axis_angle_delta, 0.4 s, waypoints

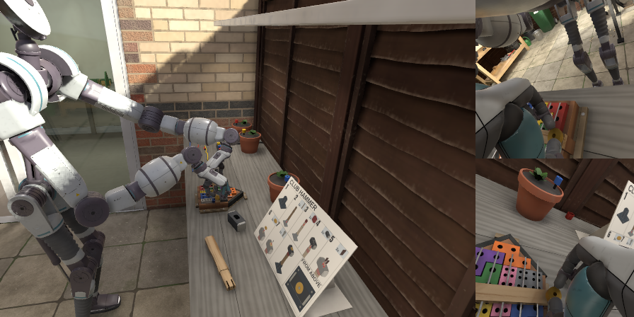R 711 -91 829, 0 1 -100, 90 -43 0, 8, tips 24 38 133, 26 76 135, 9 56 78. L 717 84 829, 0 0 -100, 80 60 0, 7, tips 24 -38 133, 26 -77 135, 9 -54 85. Base. Camera 570 -1225 1571, 19 89 -42, 98 -20 2

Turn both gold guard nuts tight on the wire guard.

right position: 0.1 0.2 -0.3; rotation: -0.02 0.00 1.00 8.5; gripper: 0.9; thumb: 0.0 -0.1 0.0; index: 0.0 0.1 0.0; middle: 0.0 0.0 0.0
left position: 0.1 0.0 -0.2; rotation: 0.02 0.01 1.00 8.0; gripper: 0.8; thumb: 0.0 0.1 0.0; index: 0.0 -0.1 0.0; middle: 0.0 0.0 0.0
base: 0.0 0.0 0.0
